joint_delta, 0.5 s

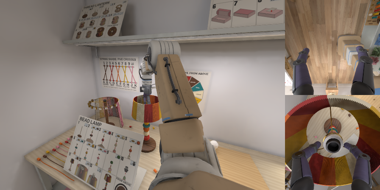R joints -22 145 -53 69 -1 70 -4, 264 -694 294, 0 0 -100, -55 84 0, 63, tips 0 -40 146, 0 40 146. L joints 139 28 -137 75 -83 44 -147, 436 362 296, 0 0 -100, 0 -100 0, 126, tips 0 75 146, 0 -74 147. Torso joints 483. Base. Head -69 19. Camera 56 -88 595, 34 -88 -33, -93 -36 0

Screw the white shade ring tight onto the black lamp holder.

R503504498508499492499490t500503500i500495500 B500500500 E500501
